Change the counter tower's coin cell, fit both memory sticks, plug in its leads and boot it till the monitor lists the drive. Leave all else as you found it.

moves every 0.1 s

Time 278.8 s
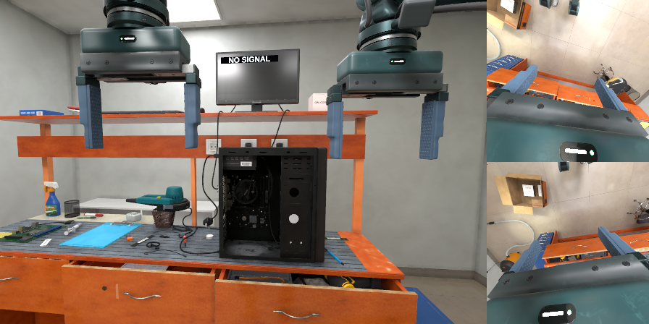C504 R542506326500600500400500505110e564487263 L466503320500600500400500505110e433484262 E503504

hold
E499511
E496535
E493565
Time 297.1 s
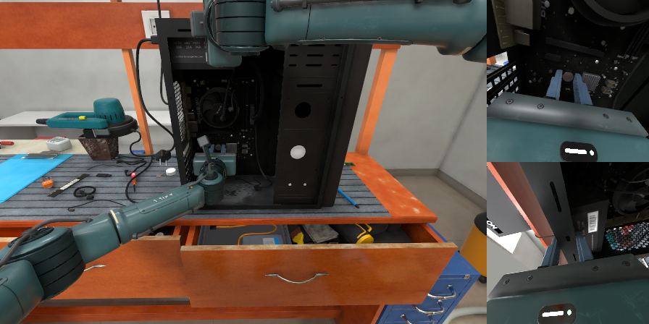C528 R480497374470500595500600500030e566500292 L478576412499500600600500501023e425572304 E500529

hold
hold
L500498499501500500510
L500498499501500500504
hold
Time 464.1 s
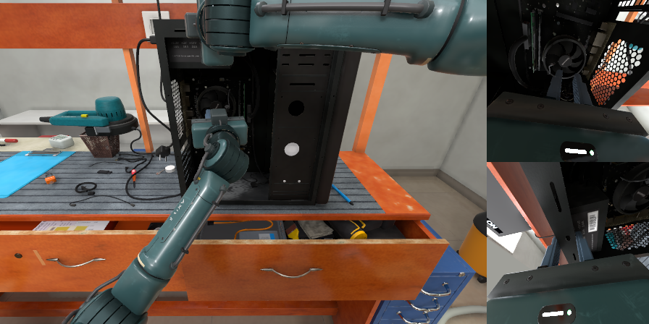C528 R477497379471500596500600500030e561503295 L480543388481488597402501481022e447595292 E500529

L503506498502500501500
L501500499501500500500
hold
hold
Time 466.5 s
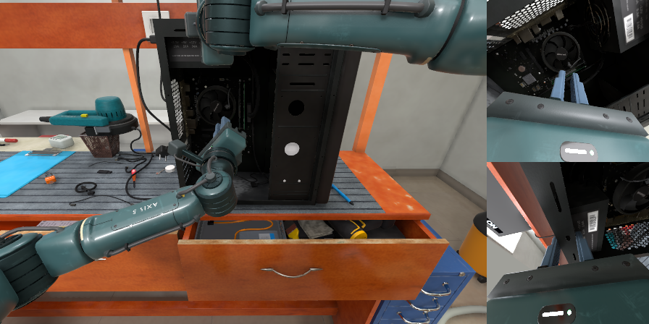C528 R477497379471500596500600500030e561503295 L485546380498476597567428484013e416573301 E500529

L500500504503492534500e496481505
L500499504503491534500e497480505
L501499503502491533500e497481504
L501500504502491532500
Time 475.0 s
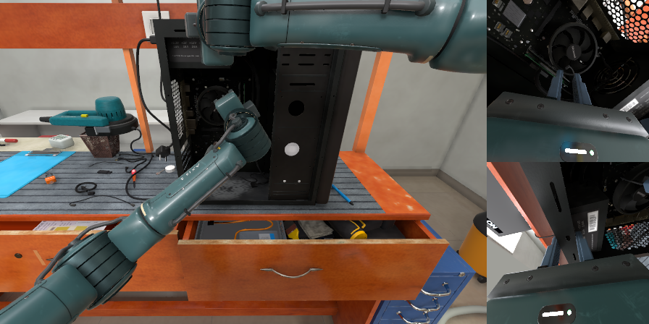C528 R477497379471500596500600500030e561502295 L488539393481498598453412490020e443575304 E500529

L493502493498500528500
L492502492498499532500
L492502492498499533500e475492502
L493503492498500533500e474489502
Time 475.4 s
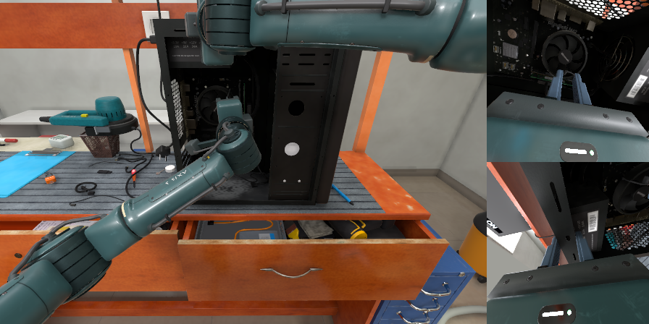C528 R477497379471500596500600500030e561502295 L485540390483493598499400492020e434573305 E500529

L493503492498500533500
L496502495497499532500
L499501498497498531500
L503501501496498532500
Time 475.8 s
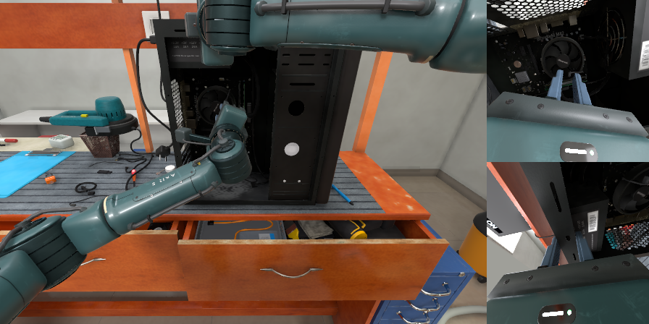C528 R477497379471500596500600500030e561502295 L484542389486489598547412497020e425569305 E500529

L505501504495498533500
L506500505495498533500
L506500505495498533500
L506501505495497532500
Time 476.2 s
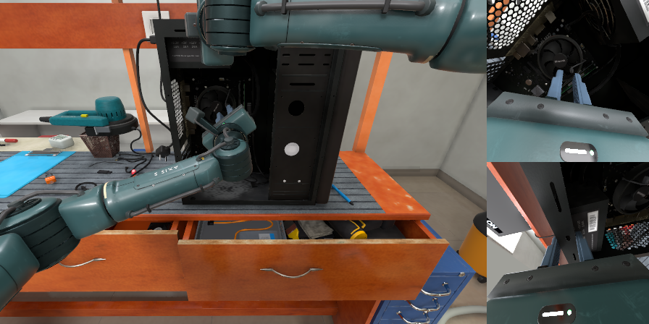C528 R477497379471500596500600500030e561502295 L486542391487490599583445505020e425561307 E500529

L506501504496498530500
L505500503496498526500e502482503
L503500502497498520500
L502499501498500511500
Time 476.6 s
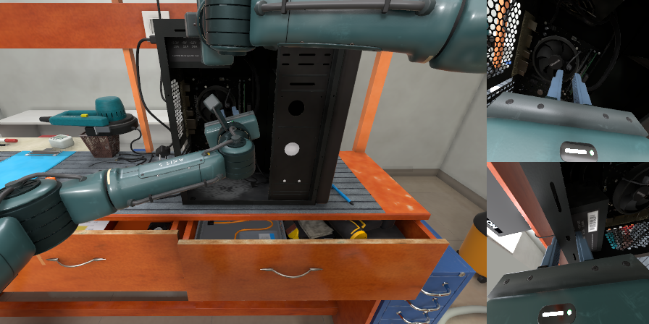C528 R477497379471500596500600500030e561502295 L488543393488490599597478509020e426554308 E500529

L501500500
L500499499500500500500
hold
L501499499500500501500
L500499501500500506500
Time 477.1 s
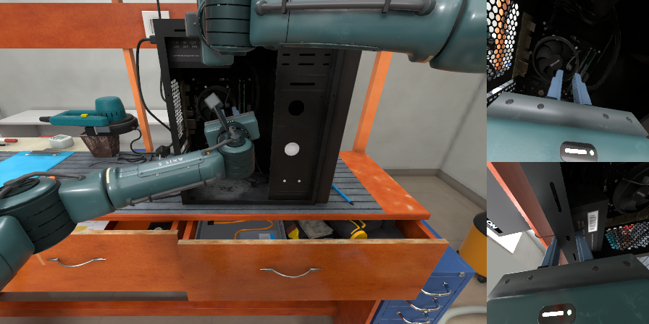C528 R477497379471500596500600500030e561502295 L488543393489491599597480509020e425554308 E500529

L499499502500499512500
L499498503500499515500
L499499503500499516500
L499498503500498517500
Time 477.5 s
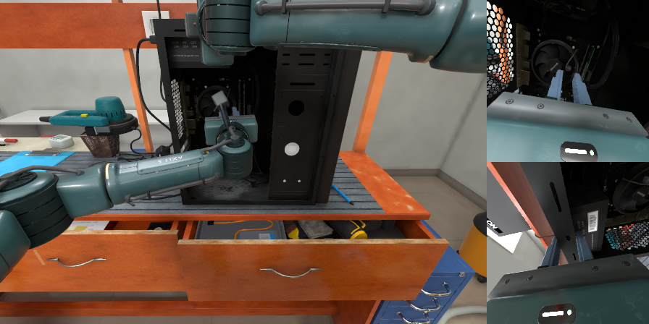C528 R477497379471500596500600500030e561502295 L487543395489488599599500511020e425551308 E500529

L499498503500499517500
L499498505500499514500
L498498507500499509500
L500498508500500505500
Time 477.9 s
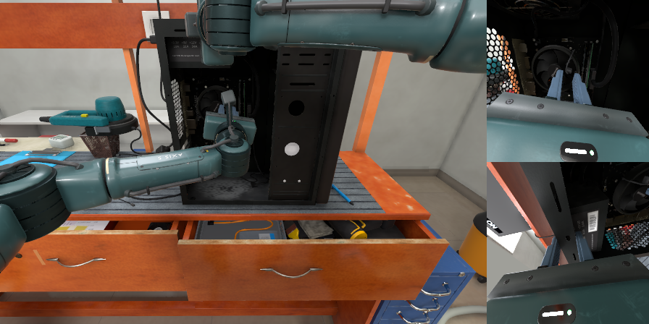C528 R477497379471500596500600500030e561502295 L486542397490486599597521513020e425548308 E500529

L500498508
hold
L500499500
hold
hold
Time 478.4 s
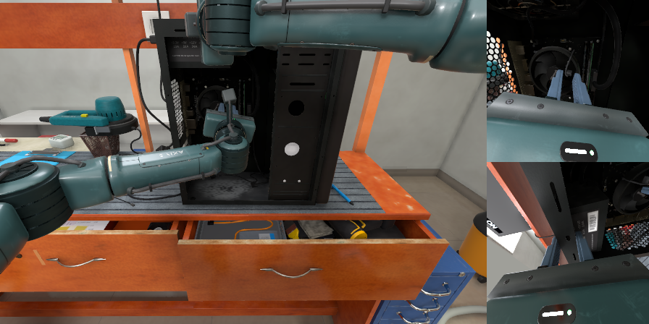C528 R477497379471500596500600500030e561502295 L486542400490486599597522512020e426548308 E500529

L500499499500500500493
hold
hold
L501499499501500500495
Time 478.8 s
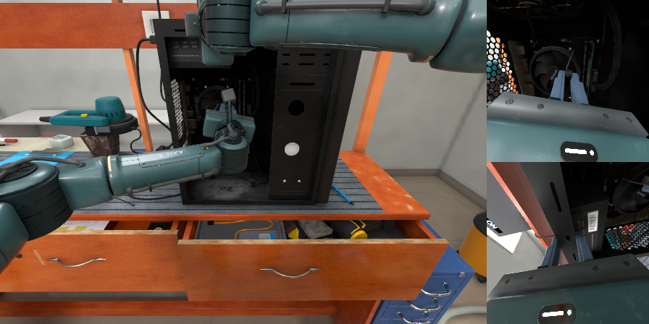C528 R477497379471500596500600500030e561502295 L486542400491486599597522512013e426548308 E500529

hold
L501500499500500500497
L500499499
L500499499500500500497
L500499499500500500497
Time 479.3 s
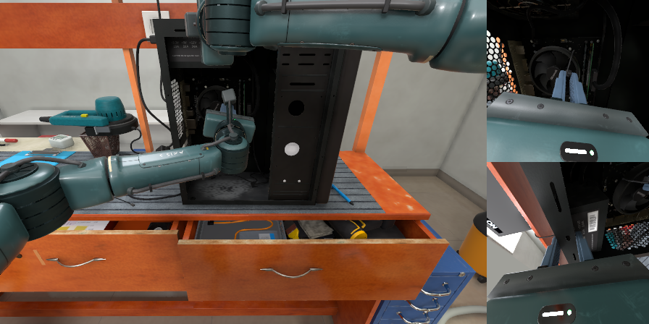C528 R477497379471500596500600500030e561502295 L486542400490486599597522512009e426548308 E500529

L501499499500500500497
hold
hold
L500499499
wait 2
L502498499501502490500
L503496498503503479500
L504496497503504475500
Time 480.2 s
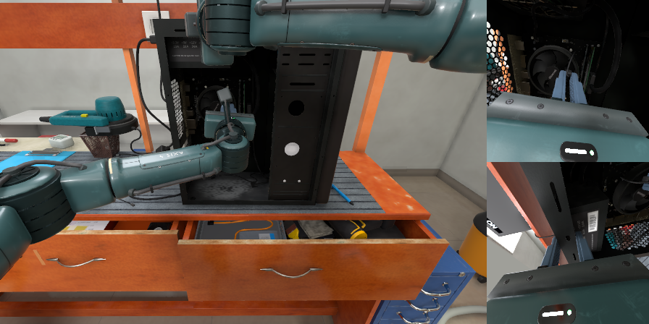C528 R477497379471500596500600500030e561502295 L487541400491486599599506510009e426550308 E500529

L504495497504504474500
L505495497504505472500
L505495498504505470500e505509500
L504494498504505470500e503509499
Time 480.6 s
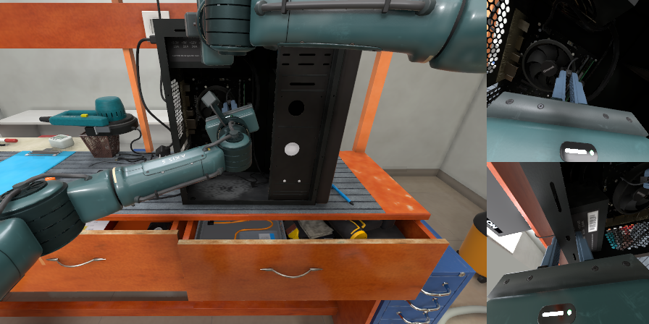C528 R477497379471500596500600500030e561502295 L489539399491485598593465503009e428555308 E500529

L504494497503506470500
L504493498501507470500
L505492498500507471500
L505492498500507472500
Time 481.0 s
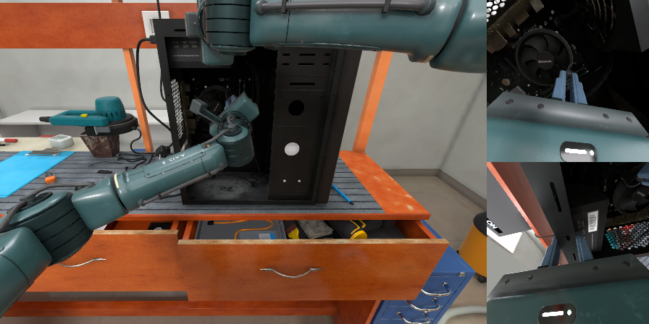C528 R477497379471500596500600500030e561502295 L490537399494486599568427494009e429560308 E500529

L505492498499507473500
L504492498499507473500
L504491498500507471500
L502491499500506470500
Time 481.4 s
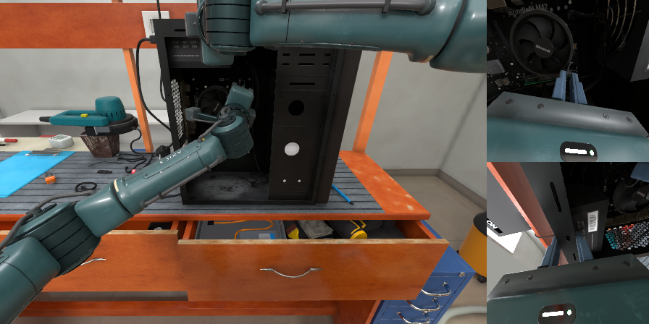C528 R477497379471500596500600500030e561502295 L492533398499489599530405490009e431565307 E500529

L500491499500505470500
L499492498499504470500
L498492498499503469500e508508498
L498492498499503470500
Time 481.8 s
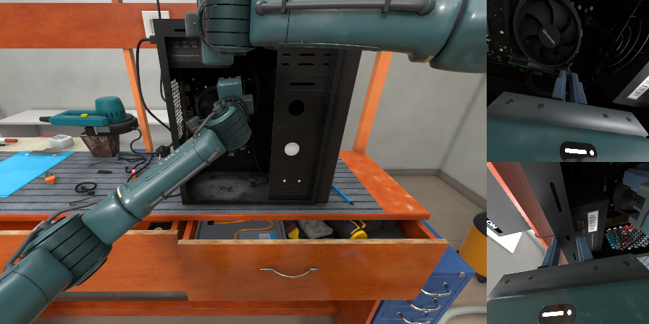C528 R477497379471500596500600500030e561502295 L491530398501490600484402491009e434569306 E500529

L498492499499503472500
L498493499499503471500
L498492499500502470500
L497493498500502470500
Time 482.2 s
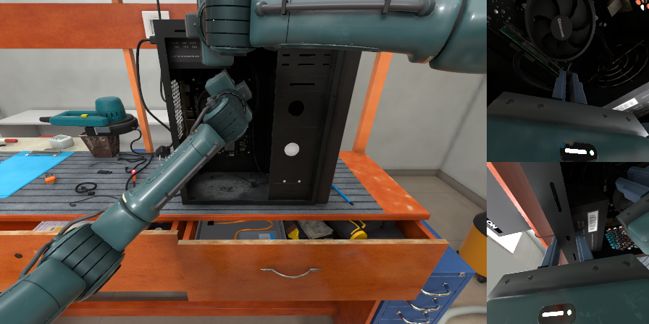C528 R477497379471500596500600500030e561502295 L490527398501491600442419494009e439573305 E500529

L495493498501501469500
L493494499502500469500
L492496499502499470500
L491497499503498472500e513508496
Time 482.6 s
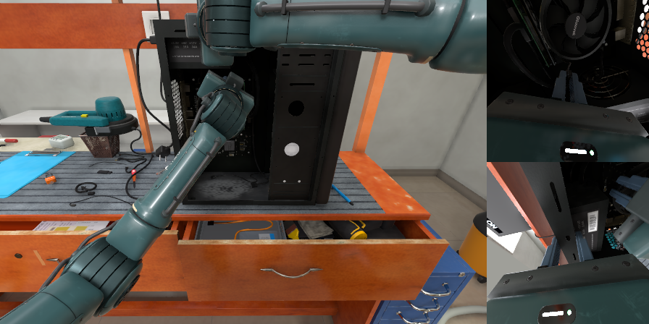C528 R477497379471500596500600500030e561502295 L487525398497490599412454493009e446578303 E500529

L492497499503498473500
L492496499502499474500
L493497499502499477500
L496498499501499486500
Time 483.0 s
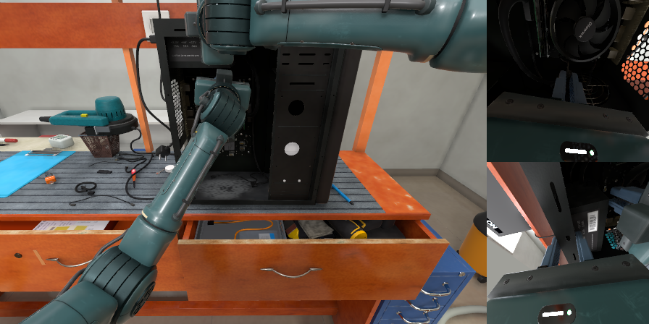C528 R477497379471500596500600500030e561502295 L483524398491489599401491490009e452580301 E500529

hold
hold
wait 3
L500499498
hold
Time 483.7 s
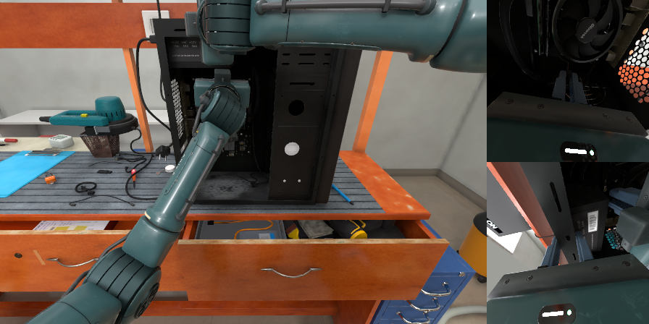C528 R477497379471500596500600500030e561502295 L483524398490489599401495490009e453580301 E500529

hold
hold
L498499508502498498500
L497500517504497495500
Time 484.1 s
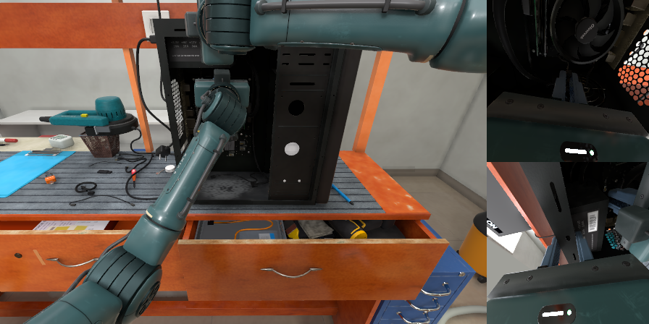C528 R477497379471500596500600500030e561502295 L482524401488488599401498488009e453580301 E500529

L498501519502498496500
L498502518
L498501517499499499500
L499501515
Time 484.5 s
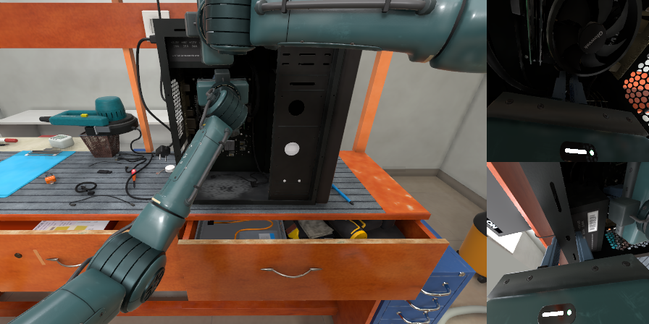C528 R477497379471500596500600500030e561502295 L481524409486488598401501486009e455575303 E500529

L500500512499500500500
L500500508
L501499504
hold
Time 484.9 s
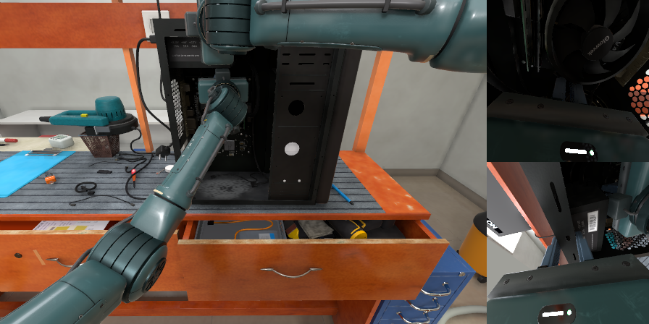C528 R477497379471500596500600500030e561502295 L481525412486489598401501486009e456571304 E500529

hold
hold
L500499500
L500499501
L500499501
